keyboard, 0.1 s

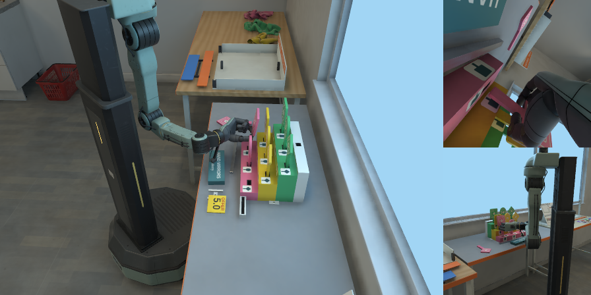R 138 865 1182, 100 7 -2, 3 -2 100, 7, tips 22 37 129, 24 72 131, 8 54 76, -13 51 68. Base. Camera 994, 0 63 78, 100 1 0

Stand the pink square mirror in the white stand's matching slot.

> f2 j1 x7
